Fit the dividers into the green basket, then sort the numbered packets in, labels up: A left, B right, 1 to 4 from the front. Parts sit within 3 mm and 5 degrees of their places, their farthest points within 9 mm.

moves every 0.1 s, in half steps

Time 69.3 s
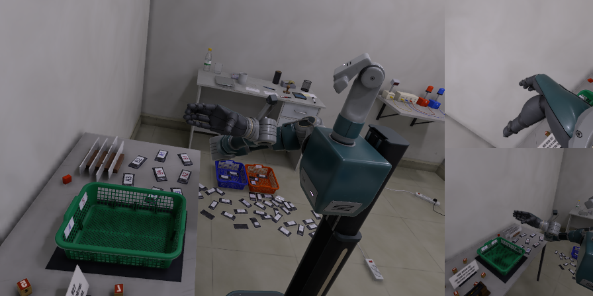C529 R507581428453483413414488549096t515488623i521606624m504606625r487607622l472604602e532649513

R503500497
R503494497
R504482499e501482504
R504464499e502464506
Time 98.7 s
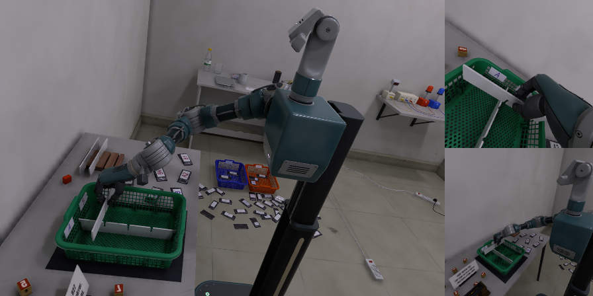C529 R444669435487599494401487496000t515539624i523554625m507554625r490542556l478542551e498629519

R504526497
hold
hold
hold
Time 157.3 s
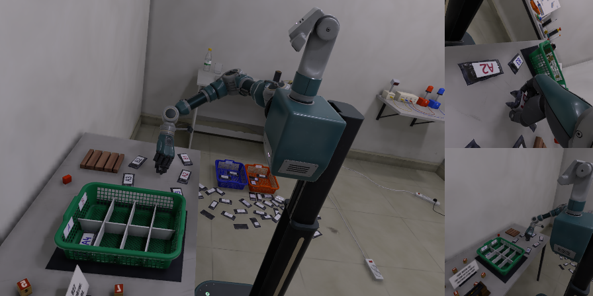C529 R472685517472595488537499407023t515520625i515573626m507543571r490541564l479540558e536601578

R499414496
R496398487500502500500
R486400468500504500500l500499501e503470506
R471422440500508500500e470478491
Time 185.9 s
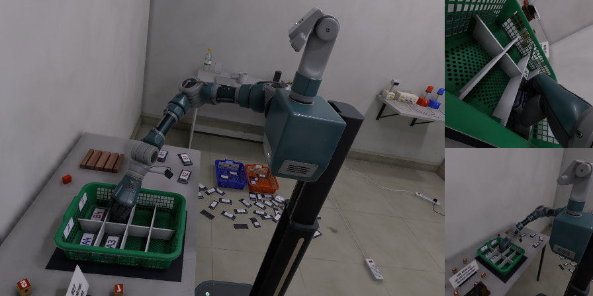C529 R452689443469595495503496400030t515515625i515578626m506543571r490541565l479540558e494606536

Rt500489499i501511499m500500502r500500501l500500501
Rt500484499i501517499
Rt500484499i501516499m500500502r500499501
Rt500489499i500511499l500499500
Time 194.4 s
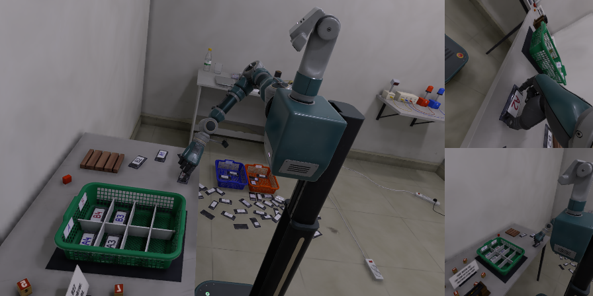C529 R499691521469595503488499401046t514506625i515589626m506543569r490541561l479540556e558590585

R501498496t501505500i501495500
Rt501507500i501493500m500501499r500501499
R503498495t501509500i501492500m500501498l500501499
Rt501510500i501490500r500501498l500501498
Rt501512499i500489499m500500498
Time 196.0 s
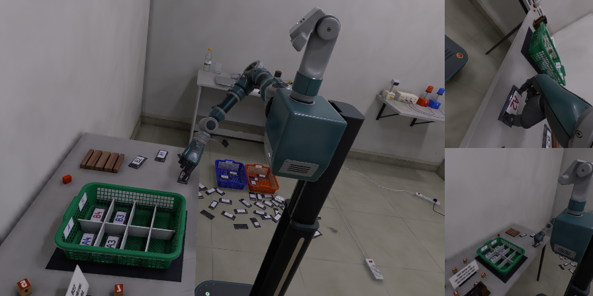C529 R499690521469595503488499401035t514513625i515582626m506544568r490542560l478541555e558590586

Rt501509499i501492499r500499501
Rt501510499i501491499m500500499r500499500
R502502498t501512499i501489499r500500499l501500499
Rt502512499i501488499m500500498r500501498
Rt502508499i501491499m500500497r500501497l500501498
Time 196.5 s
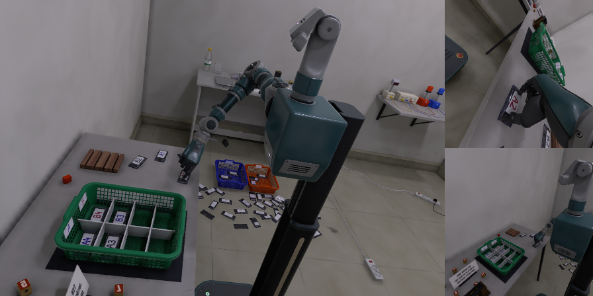C529 R499689521469595503488499401028t513518624i515577625m506544567r490542559l479541554e559590586

Ri501494499
Rt502505500i501495500l500500499
R502502498t502503500i501497500m500500501r499500501l501499501
R502486498i501498500m500500503r500499503l501499502
R501466496t501501500m500499504r500499504l500499503
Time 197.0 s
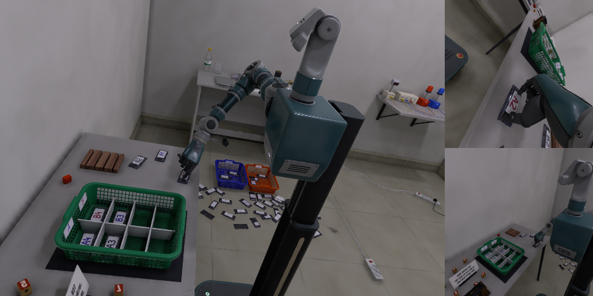C529 R499689521469595503488500401027t515519624i515577625m506544566r490542559l479541554e560589586

R499436496t501498500i500501500m500499504l500499503
R499414494t500495500i499504500m500500506r500499505l500499504
R499400482m500500505r500499505l501499504
R494400465500498500500r500499503
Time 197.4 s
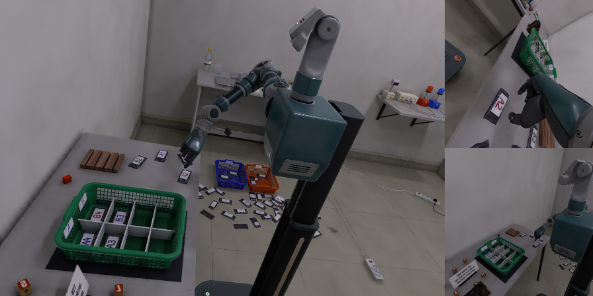C529 R499673520469595503488499401030t515516624i515579625m506543573r490540565l479539558e569586586

R483420434r500500501l500500501
R476450409502496500500
R471478389502496500500
R470492385502496500500
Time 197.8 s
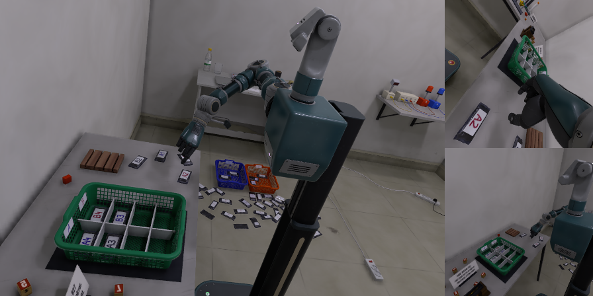C529 R494661503469595503490500400032t515515624i515579625m506543574r490540566l479539559e557588585

R472500383502496500500
R474500385502496502500e364516452
R476500384502496502500e370518443
R474498385500496502500e379518432
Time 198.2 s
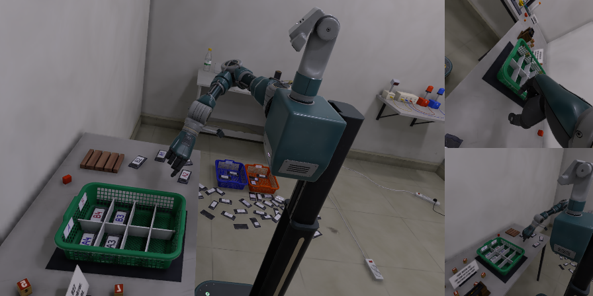C529 R488661480469595504494502400032t515515624i515579625m506543574r490540566l478539559e528592576

R474500385500496500500e389526422
R472500385502496500500e395524410
R474500385502496500500e407524408
R474500387502494502500e416514403
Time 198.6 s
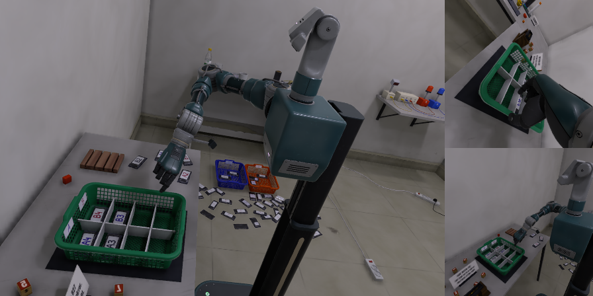C529 R482661456470595504497503400032t515515624i515579625m506543574r490540566l478539559e506597557

R474500387
R474500385500496502500
R472500385500496502500
R472502387502494502500
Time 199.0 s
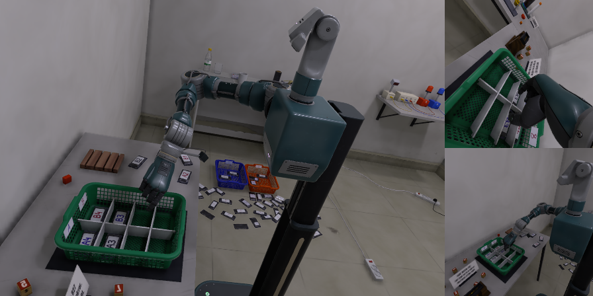C529 R477661436470595504499504400032t515515624i515579625m506543574r490540566l479539559e492600535

R476518395e466512394
R480536408500496500500e478520408
R488560439e493536438
R495576470500498502500e504546465
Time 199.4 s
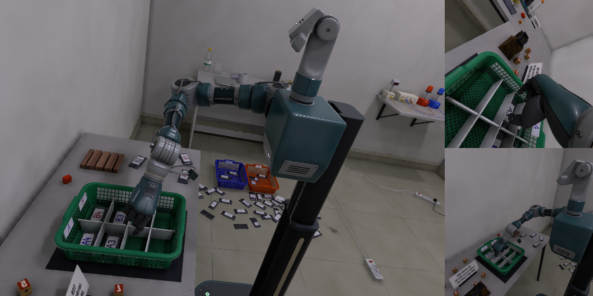C529 R472668414470595504503505400032t515515624i515579625m506543574r490540566l478539559e487604517

R501580492e509548484
R504572499
R504558499
R502546500
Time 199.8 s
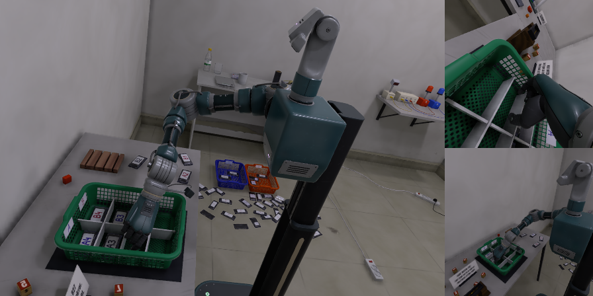C529 R471682413469595505503506400032t515515624i515579625m506543574r490540566l478539559e489612514

R502538500
R502532500
R504520497
hold
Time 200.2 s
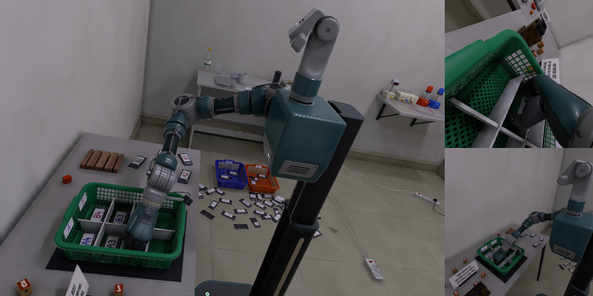C529 R471689414469595505503506400032t515515624i515579625m506543574r490540566l478539559e490617513

R502500498
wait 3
R502500500
R502500502
hold
hold
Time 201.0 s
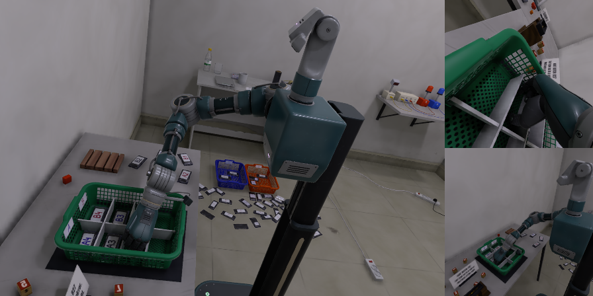C529 R471689414469595505503506400032t515515624i515579625m506543574r490540566l478539559e490617513

hold
R502478498t500494500i500505500
R502452498t500489500i500511500
R502424498t500486500i500514500
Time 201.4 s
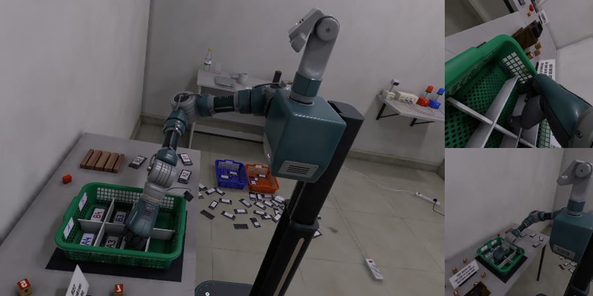C529 R471683414469595504503506400043t515507624i515587625m506543574r490540566l479539559e490614514

R503410504e484442513
R505402519e487434531
R511410541500502500500e496442549
R520442570498504498500e511462577
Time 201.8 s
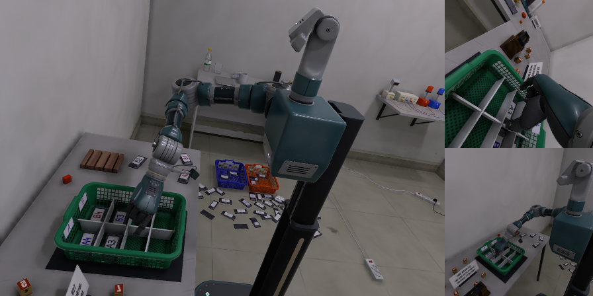C529 R473665419469595504502505400054t515500624i515594625m506543574r490540566l479539559e488603520

R526472591498504498500e526484595
R530492604498504498500e538490603
R530496604500504500500
R530500604500506500500
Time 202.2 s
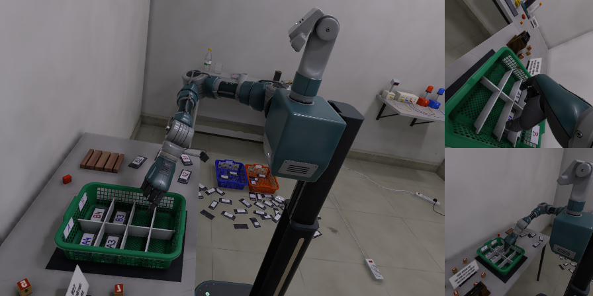C529 R478662441469595503499503400054t515500624i515594625m506543574r490540566l479539559e495600541

R530500602500506500500
R532502604498504498500
R530500602498504498500
R530500604500506498500
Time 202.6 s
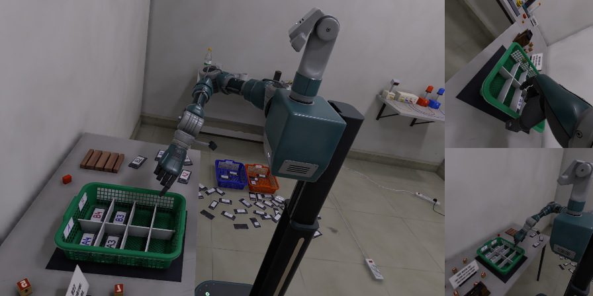C529 R484663463469595503495502400054t515500624i515594625m506543574r490540566l479539559e510598561

R530498602500506500500
R530498602500504500500
R528500603500504500500
R528500603498504498500
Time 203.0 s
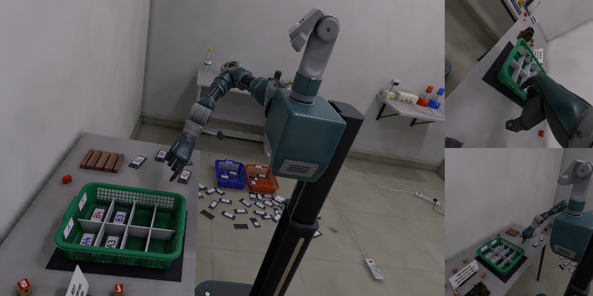C529 R489662482469595503493501400054t515500624i515594625m506543574r490540566l479539559e532593577

R530500602498504498500
R530504602500506500500
R528512601500504500500
R526530593500504500500
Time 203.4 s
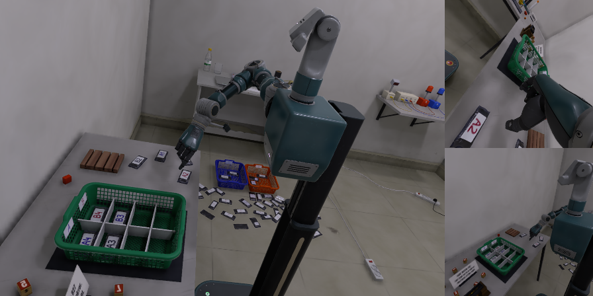C529 R495663504469595503489500401054t515500624i515594625m506543574r490540566l479539559e557588586

R522548583
R519566564500502500500
R514574546
R511566529
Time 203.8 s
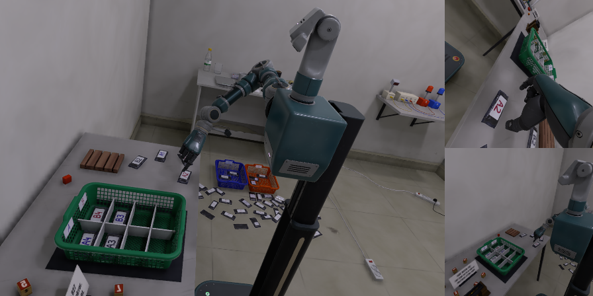C529 R499676519469595503487499401054t515500624i515594625m506543574r490540566l479539559e566587586

R507548517
R505524507
R502508500
hold
hold
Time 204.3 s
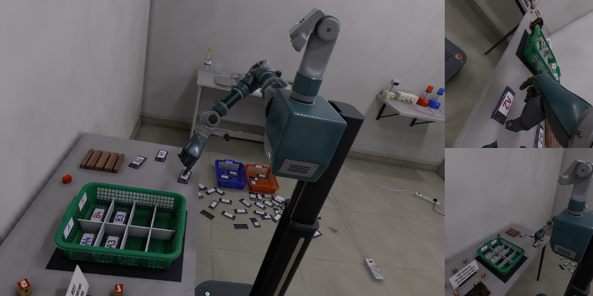C529 R499682521469595503487499401054t515499624i515594625m506543574r490540566l479539559e564588586

hold
hold
R503498493
hold
R501498494
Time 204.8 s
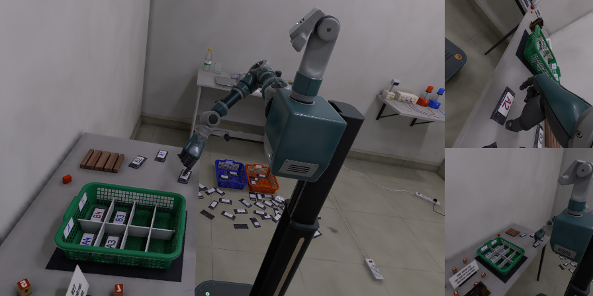C529 R499682521469595503487499401054t515499624i515594625m506543574r490540566l479539559e564588586

R501498496
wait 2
R502510498t500495500i500505500
R502520498500498498500t500490499i500510499
R502526498t500489499i500510499
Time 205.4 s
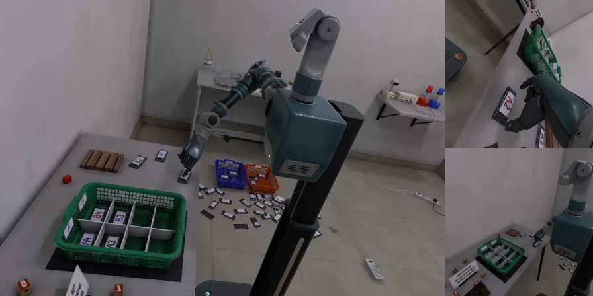C529 R499684521469595503488499401063t515494624i514600625m506543574r490540566l479539559e563588586

R502524498i501505499
R504524497
R503522495
R503522495
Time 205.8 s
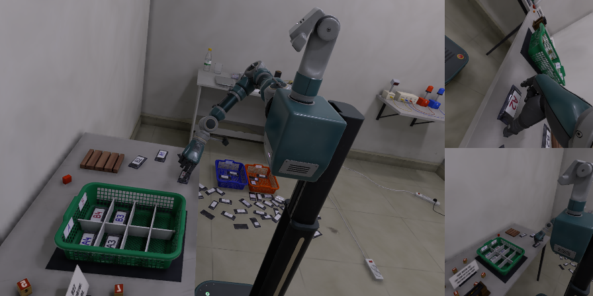C529 R499689521470595503488499401072t515488623i515605624m506543574r490540566l479539559e559590586

R501520496
hold
R502502498
hold
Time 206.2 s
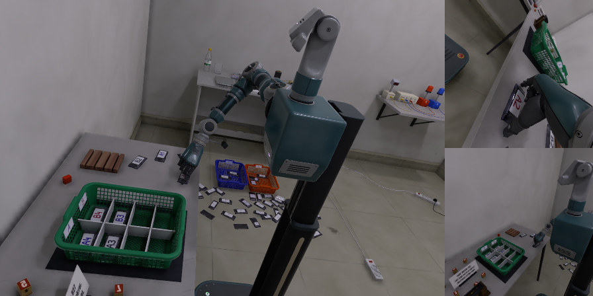C529 R499692521470595503488499401072t515488623i515605624m506543574r490540566l479539559e557591585

hold
Rt500507502i499498501
Rt500513502i499492502
Rt500515501i500489501
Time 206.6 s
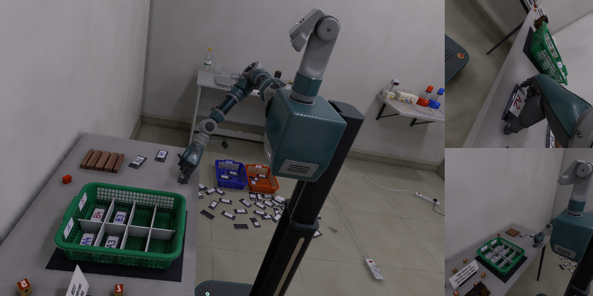C529 R499692521470595503488499401064t515494625i515602625m506543574r490540566l479539559e558591585

Rt500511500i500487501
Rt500500501i500497501
Rt500501502i500497502m500500498r500500499l500500499
Ri500499501m500500497r500500498l500500498
